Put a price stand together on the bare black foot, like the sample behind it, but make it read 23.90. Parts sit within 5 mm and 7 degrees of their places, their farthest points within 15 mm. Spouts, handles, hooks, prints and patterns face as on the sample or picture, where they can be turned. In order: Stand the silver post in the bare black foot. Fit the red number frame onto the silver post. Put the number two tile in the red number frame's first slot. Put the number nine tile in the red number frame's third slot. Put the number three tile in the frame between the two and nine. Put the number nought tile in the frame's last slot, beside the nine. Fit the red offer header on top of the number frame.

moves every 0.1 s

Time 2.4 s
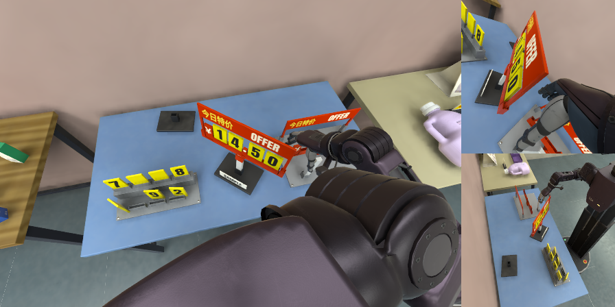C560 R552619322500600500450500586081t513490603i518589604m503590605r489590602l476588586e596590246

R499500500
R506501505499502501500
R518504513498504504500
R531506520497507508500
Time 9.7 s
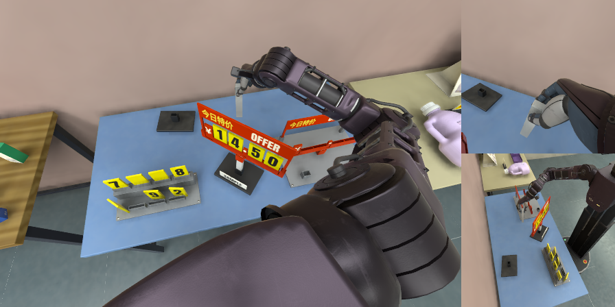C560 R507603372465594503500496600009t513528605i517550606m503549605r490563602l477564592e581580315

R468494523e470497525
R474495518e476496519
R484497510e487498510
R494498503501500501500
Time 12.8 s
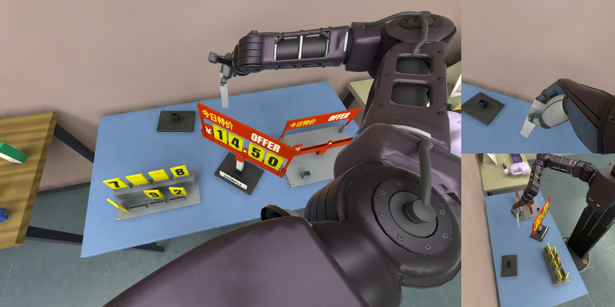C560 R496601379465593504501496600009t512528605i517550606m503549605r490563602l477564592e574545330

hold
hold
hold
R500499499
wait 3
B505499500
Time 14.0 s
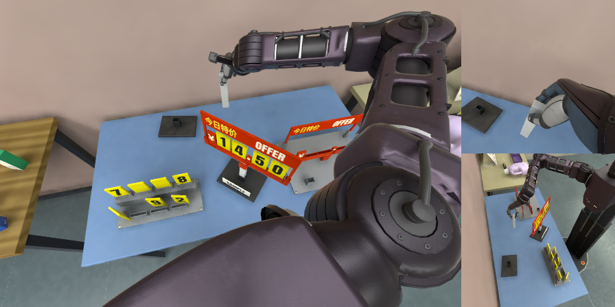C560 R496600380464593505501495600009t512528605i517550606m503549605r490563602l477564592e573546332

B553492500
B548493500
B537495500
B522497499
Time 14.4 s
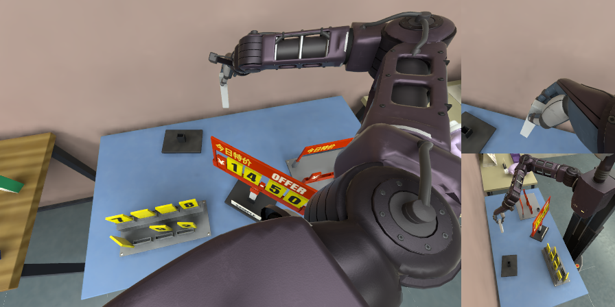C560 R497602378465594504501496600009t512528605i517550606m503549605r490563602l477564592e575545328

hold
hold
hold
hold
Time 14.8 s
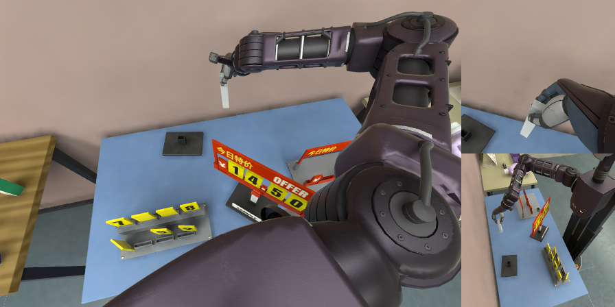C560 R497600379464593505501495600009t512528605i517550606m503549605r490563602l477564592e574545331

hold
hold
hold
hold
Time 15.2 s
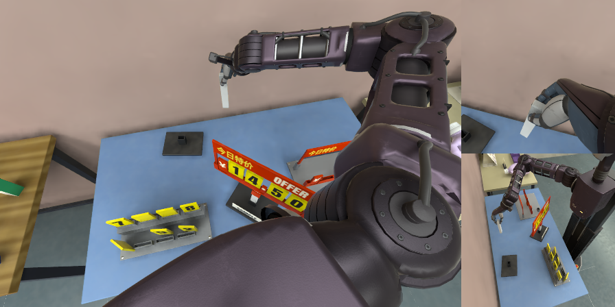C560 R497601379465593504501496600009t512528605i517550606m503549605r490563602l477564592e574545330

R488506496
R475515494500499500500
R462524493499499501500
R456528492499498501500
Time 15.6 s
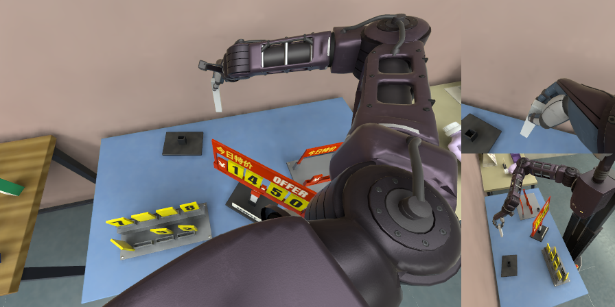C560 R490605378464593504500496600009t512528605i517550606m503549605r490563602l477564592e566548334

R454528491499498501500e459514514
R454528490499498502500
R456527491498498502500
R458527491
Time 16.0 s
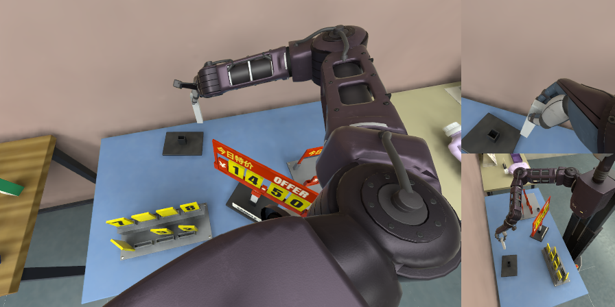C560 R470618374462593500497499600009t512528605i517550606m503549605r490563602l477564592e550555339

R462524492499499501500
R466521493500499501500
R472517494500499501500e472511499
R477514494
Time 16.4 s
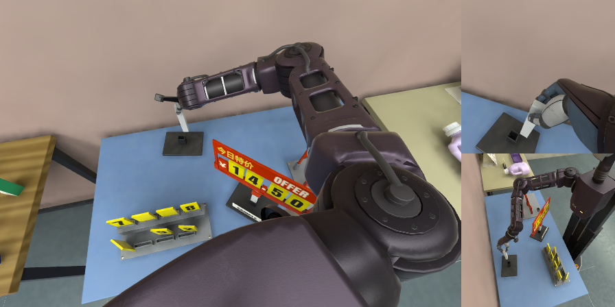C560 R456628372461592498496500600009t512528605i517550606m503549605r490563602l477564592e536562339

R483510495
R488507496
R493503498
hold
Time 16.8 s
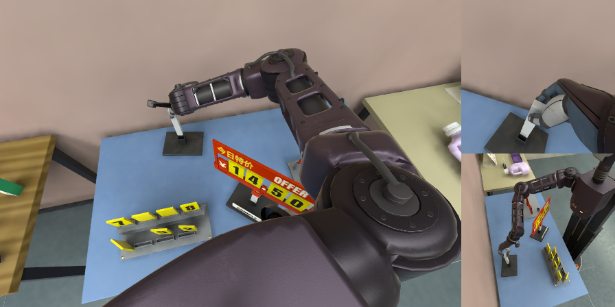C560 R450631371461592498495500600009t512528605i517550606m503549605r490563602l477564592e530565338

hold
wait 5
R501499499
hold
hold
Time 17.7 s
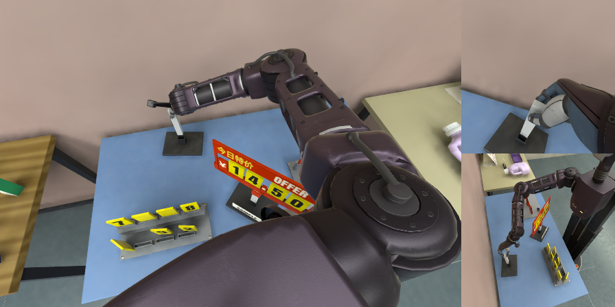C560 R451631371461592498495500600009t512528605i517550606m503549605r490563602l477564592e531565338

R499499498
hold
R499503498
R500509497
R500514496499500500500
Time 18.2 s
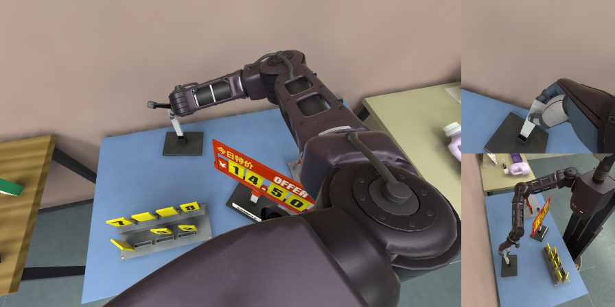C560 R450633370461592498495500600009t512528605i517550606m503549605r490563602l477564592e530566338

R500515496
R500513498
R500513499
R500513498
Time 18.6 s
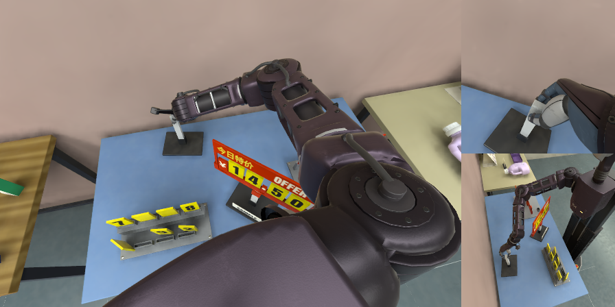C560 R451639370461592497495501600009t512528605i517550606m503549605r490563602l477564592e529569336

R500513498
R500512499e497507497
R500511499e495504498
R499509499
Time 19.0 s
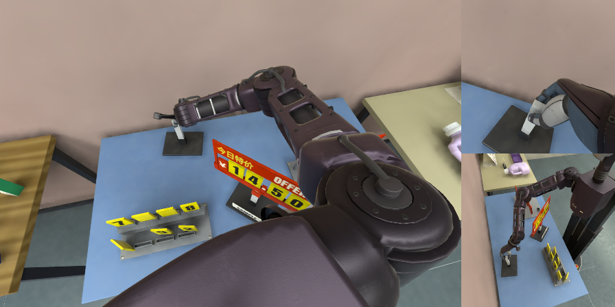C560 R451644370461592497495501600009t512528605i517550606m503549605r490563602l477564592e528572335

R499507499
R500504498
hold
R500499499
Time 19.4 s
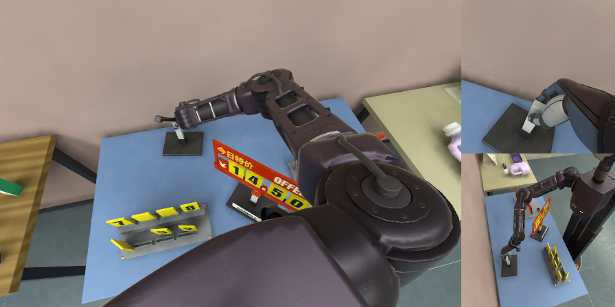C560 R451646370461592497495501600009t512528605i517550606m503549605r490563602l477564592e527574335

hold
hold
hold
Rt499502500i500499500m500499501
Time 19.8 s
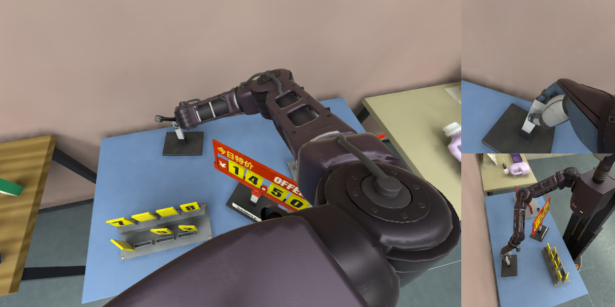C560 R451646370461592497495501600009t512528605i517550606m503550605r490563602l477564592e527574335

Rt500499500i500499500m500499500
Rt500498500i500502500m500502500r500502500l500502500
Rt500497499i500504499m500504499r500505500l500505500
Rt500491499i500512499m500510499r500511500l500510500
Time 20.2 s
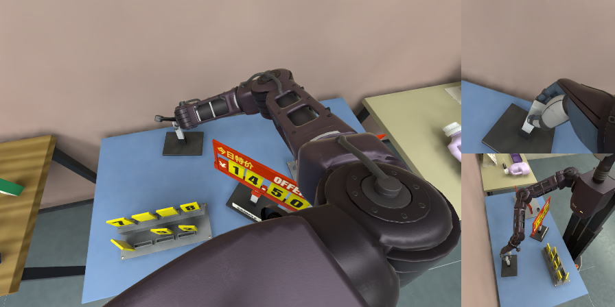C560 R451646370461592497495501600016t512524605i517553605m503553605r490566602l477568592e527573335

Rt500490499i500512499m500511500r500508500
Rt500493500i500508500r500502500l500501500
Rr500495500l500496500
Rr500492500l500493500
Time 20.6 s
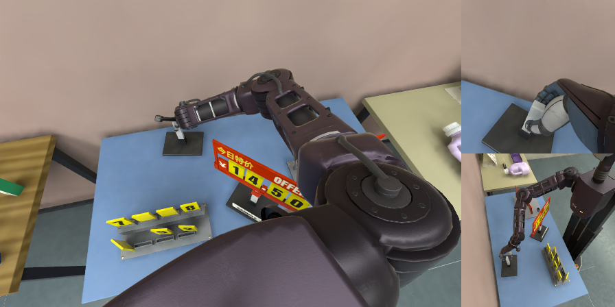C560 R451646370461592497495501600034t512516605i517563605m503562605r490569602l477570592e527573335

Rr500492500
R500491499l500496500
R500477499i500499500l500497500
R500461499
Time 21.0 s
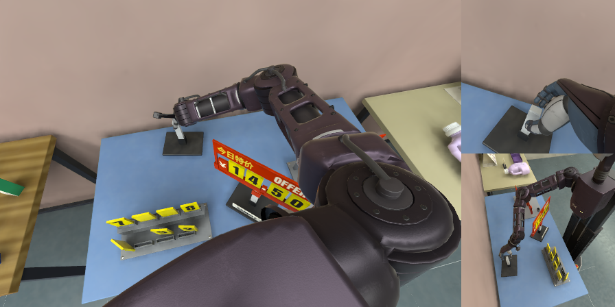C560 R451641370461592497495501600034t512516605i517562605m503563605r490563602l477565592e528571335

R500449498e513470510
R499444498e511465510
R499442499e511465508
R499441499500499500500e511466506
